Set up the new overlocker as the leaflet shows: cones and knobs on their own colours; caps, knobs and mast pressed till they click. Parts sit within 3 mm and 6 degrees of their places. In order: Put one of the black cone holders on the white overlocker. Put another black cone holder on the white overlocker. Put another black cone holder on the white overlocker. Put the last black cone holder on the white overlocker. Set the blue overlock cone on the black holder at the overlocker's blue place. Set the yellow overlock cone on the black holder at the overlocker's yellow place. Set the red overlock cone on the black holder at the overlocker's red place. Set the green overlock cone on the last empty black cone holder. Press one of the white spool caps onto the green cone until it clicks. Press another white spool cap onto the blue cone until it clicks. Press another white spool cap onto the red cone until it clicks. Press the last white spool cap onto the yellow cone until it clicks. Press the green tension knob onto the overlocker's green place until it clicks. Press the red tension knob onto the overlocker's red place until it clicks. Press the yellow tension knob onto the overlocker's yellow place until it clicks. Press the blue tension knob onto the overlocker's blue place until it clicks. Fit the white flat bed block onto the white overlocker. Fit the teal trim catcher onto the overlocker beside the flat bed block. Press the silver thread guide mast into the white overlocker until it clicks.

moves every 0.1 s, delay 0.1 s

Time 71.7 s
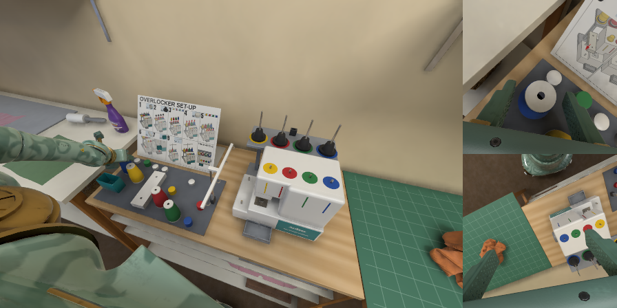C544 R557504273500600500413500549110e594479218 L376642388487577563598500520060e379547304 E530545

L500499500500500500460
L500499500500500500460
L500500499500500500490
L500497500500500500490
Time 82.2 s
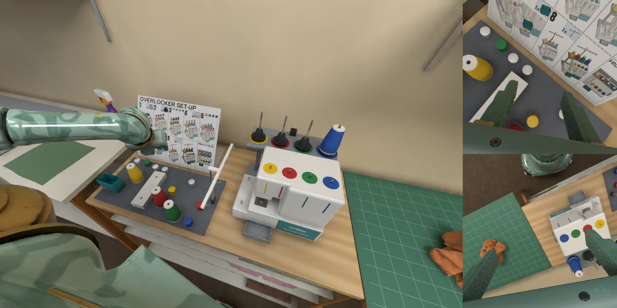C544 R558504273500600500413500549110e595480218 L425612371490585552598500520056e377541302 E530545

L448516506499489500500e492497487
L449516506499489500500e493500489
L454515505499488500500
L460515504499489500500
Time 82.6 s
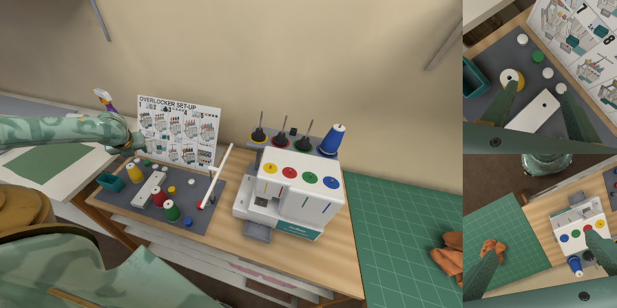C544 R557504273500600500413500549110e594480218 L402619374481586547593500537056e374539296 E530545

L470519503499493500500
L480520502
L490512501
L497504499
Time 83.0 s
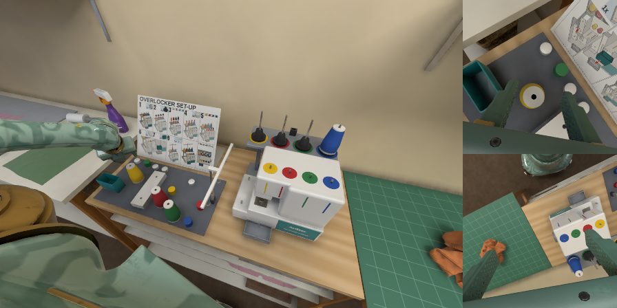C544 R557504273500600500413500549110e594479218 L390627375478587544589500545056e374540297 E530545

L501500499
hold
hold
hold
L500510499500500500504
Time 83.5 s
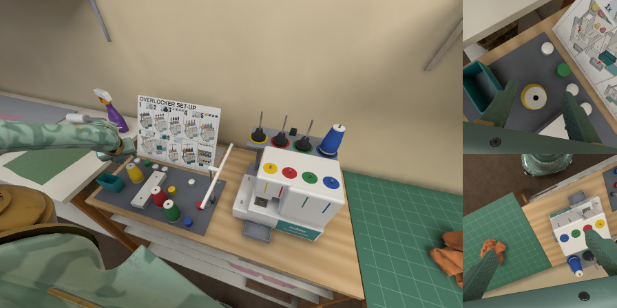C544 R557504273500600500413500549110e594479218 L390628375478587544589500545056e374540297 E530545

L500521499
L499524499
L500523499
L500520499
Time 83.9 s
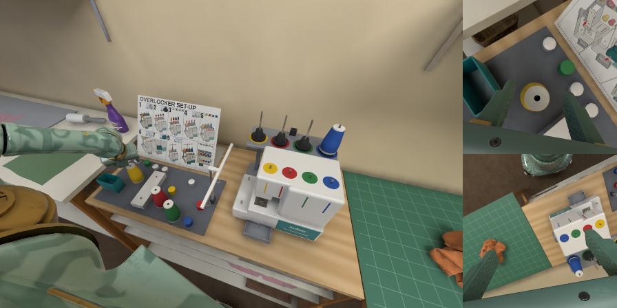C544 R557504273500600500413500549110e594479218 L390635375478587544589500545060e376542300 E530545

L500517499
L500509499
hold
L500500499
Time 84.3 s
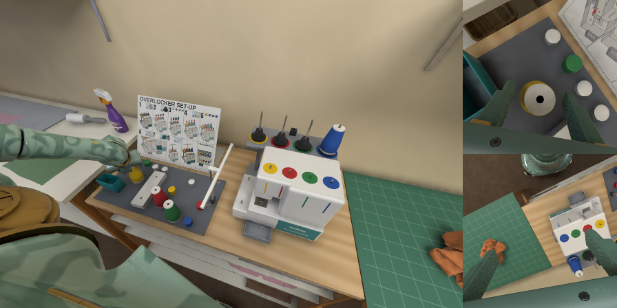C544 R557504273500600500413500549110e594479218 L390642375478587544589500545060e378545303 E530545

hold
L500500500500500500460
L500499500500500500460
L500499500501501500460
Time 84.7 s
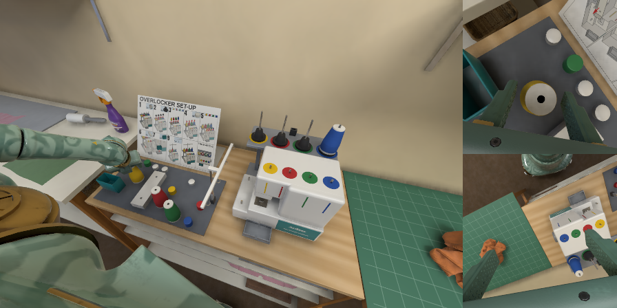C544 R557504273500600500413500549110e594479218 L390642375478587544589500545042e378545303 E530545

L500499500501500500490
L500497500500500500490
L502484500500500500490
L506469500500500500500
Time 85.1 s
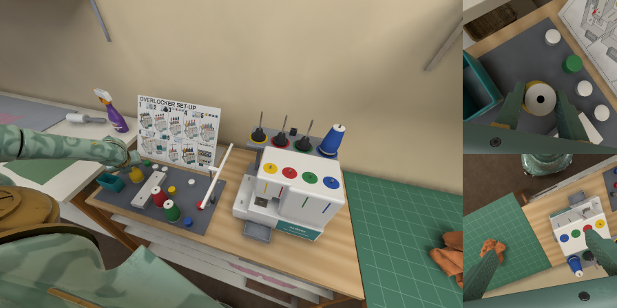C544 R557504273500600500413500549110e594479218 L390642375478587545590500544037e378545303 E530545

L515462500500502500500
L525462501500505500500
L536465502500509500500
L545469502499511500500
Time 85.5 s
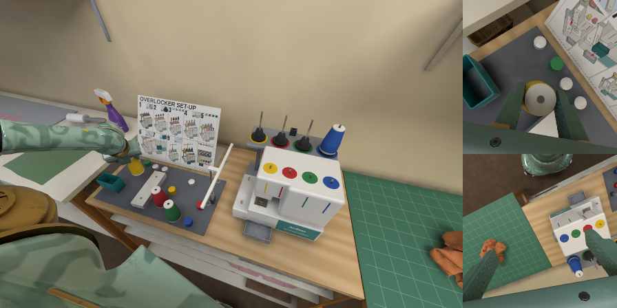C544 R557504273500600500413500549110e594479218 L396627375479586546591500541037e375540298 E530545

L548471501499511500500
L549471501500511500500
L549471502500511500500
L548472502500511500500
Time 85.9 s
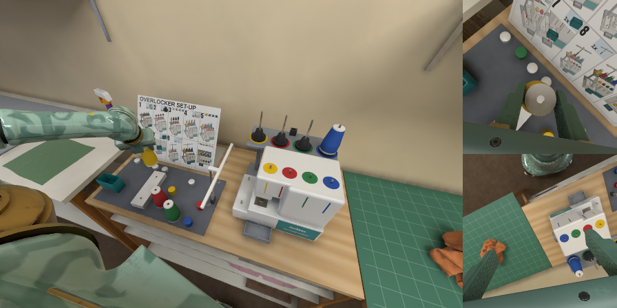C544 R557504273500600500413500549110e594479218 L417614375487587548597500525037e376540301 E530545

L549471502500511499500
L548471501500511499500
L548471501500511500500
L549471502500511500500e521501525
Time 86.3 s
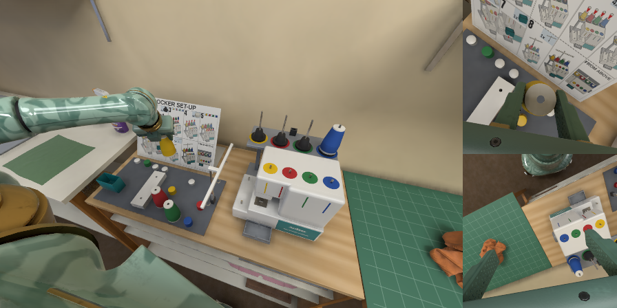C544 R557504273500600500413500549110e594479218 L438601376496587549600500509037e381543308 E530545

L549471502500511500500e523499525
L548471501500511500500e524497524
L548472500500511500500
L548470501500511500500
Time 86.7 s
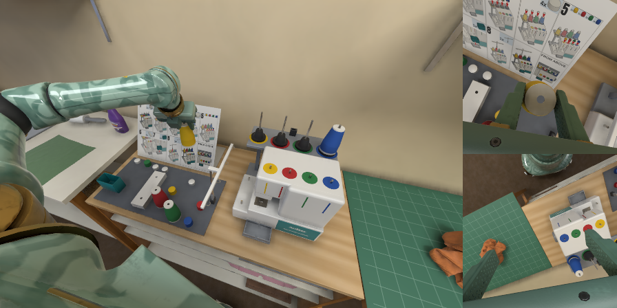C544 R558505273500600500413500549110e595480218 L460589376504587549600500492037e392543319 E530545

L548470501500511499500
L548471501500510499500
L548471501501510500500
L548471500501511500500
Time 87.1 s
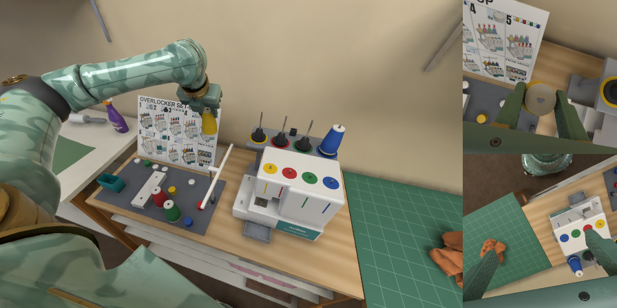C544 R558505273500600500413500549110e595480218 L481576377512587548597500476037e406541329 E530545

L548471500500511500500
L548471500500511499500
L547471500501512499500e538485509
L544473500501512500500
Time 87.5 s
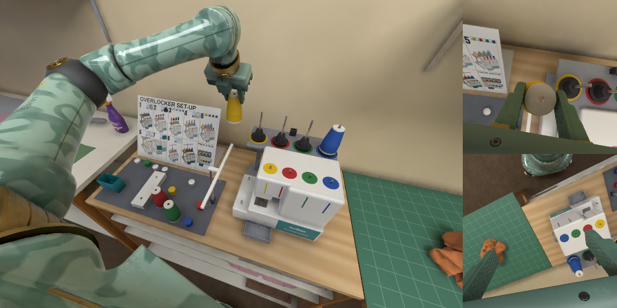C544 R558505273500600500413500549110e595480218 L502563377520587545591500460037e424536336 E530545

L535480500500510500500
L525487500500507499500
L519494500501504499500
L516500500
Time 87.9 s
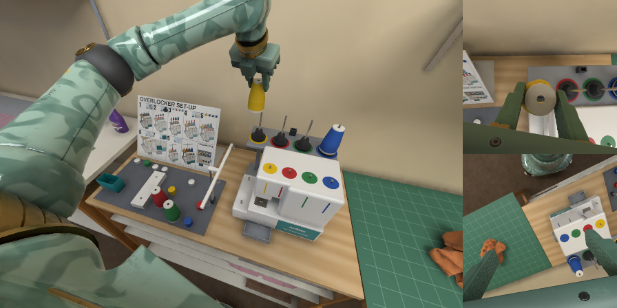C544 R557504273500600500413500549110e594480218 L518554377526587541584500446037e437531338 E530545

L510501500
L503500500
hold
hold
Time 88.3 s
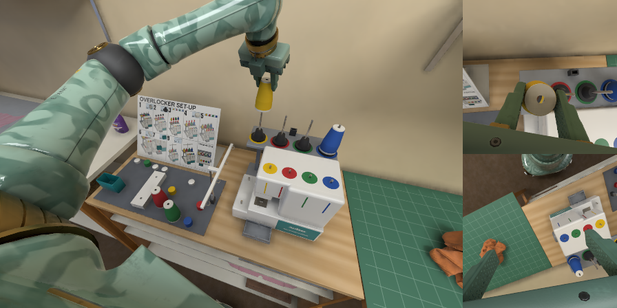C544 R557504273500600500413500549110e594480218 L523554377527587542584501445037e441531338 E530545

hold
hold
hold
L499499499
hold
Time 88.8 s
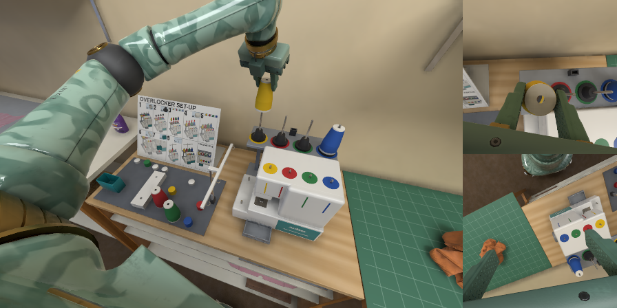C544 R557504273500600500413500549110e594480218 L523554377527587542584501445037e441531338 E530545

hold
hold
L499509499
L499519499
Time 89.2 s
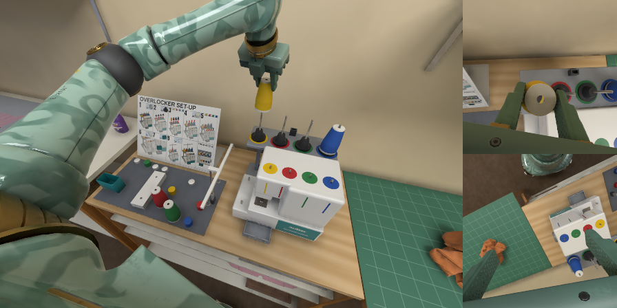C544 R557504273500600500413500549110e594480218 L522555377527587542584501445037e441531338 E530545

L499525499
L499527499
L500530499
L500530499
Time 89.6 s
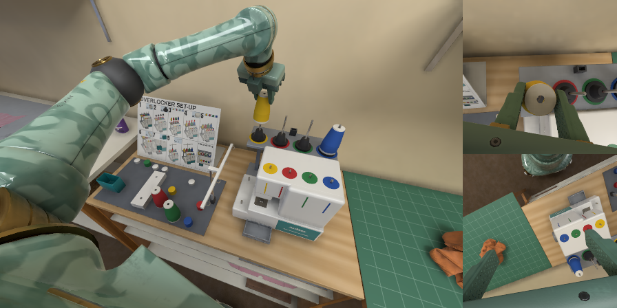C544 R557504273500600500413500549110e594480218 L522566377527587542584501445037e439537338 E530545

L499526499
L499522499
L500517500
L500513500
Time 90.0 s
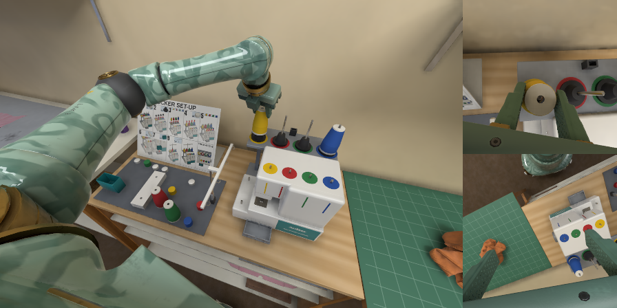C544 R557504273500600500413500549110e594480218 L522578377527587542584501445037e438543338 E530545

L500510499
L499509499
L499505499
hold
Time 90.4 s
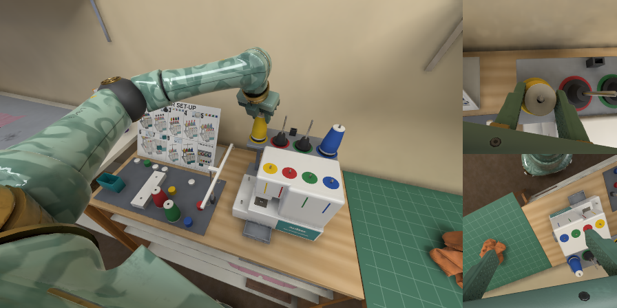C544 R557504273500600500413500549110e594480218 L522582377527587542584501446037e438546338 E530545

L500500499
hold
L500500499500500500519
hold
hold
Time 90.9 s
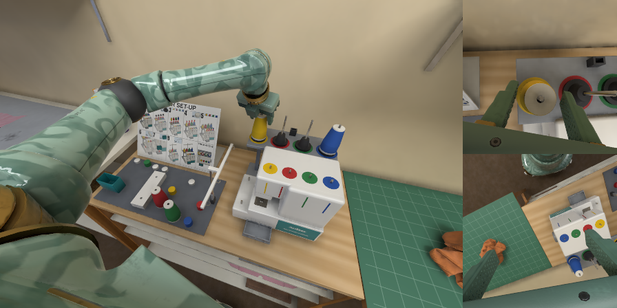C544 R557504273500600500413500549110e594480218 L522583377527587542584501446056e438546338 E530545

hold
L499497499
L494486493
L487476486
L478480483500497500500
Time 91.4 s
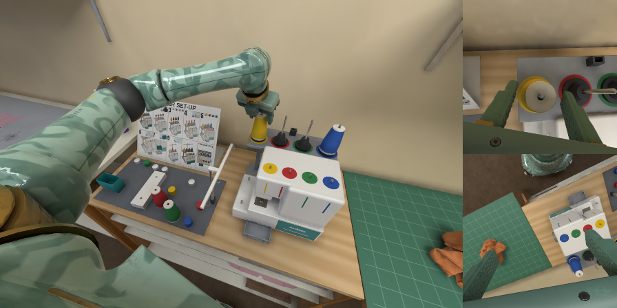C544 R557504273500600500413500549110e594480218 L521580375527587542584501445056e436545338 E530545

L470491483500492500500
L466504486499487500500
L463515488498484501500
L458522488498482501500
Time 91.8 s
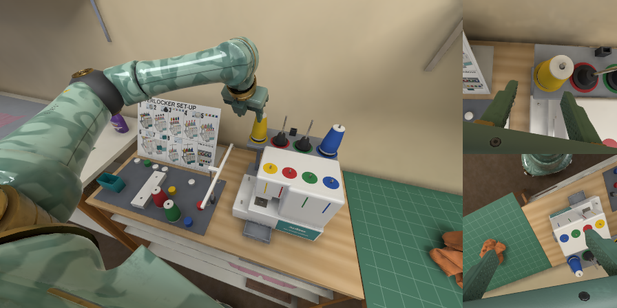C544 R557504273500600500413500549110e594480218 L510576369522587545589500455056e426542337 E530545

L454525488498481501500
L453526487498481501500
L453526487499481501500
L453526486499481500500
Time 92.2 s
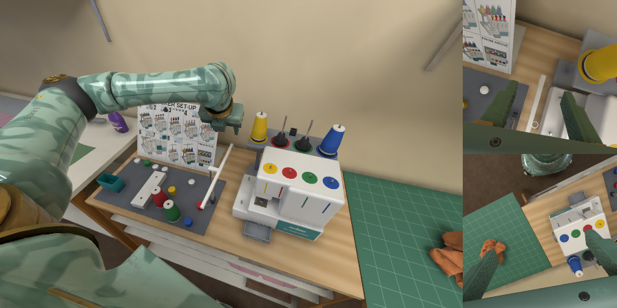C544 R557504273500600500413500549110e595480218 L491586364509588547598500481056e413543333 E530545

L453526486498481500500
L453526486498481501500
L453526486498481501500
L454526485498481500500
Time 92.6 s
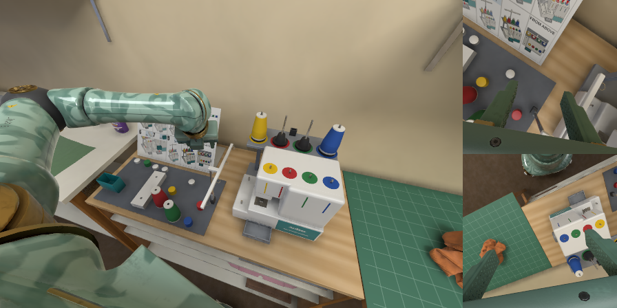C544 R557504273500600500413500549110e595480218 L470598358496589546600500509056e400546326 E530545

L454525485499481500500
L454525486499481500500
L454525486499481500500
L457524486499481500500
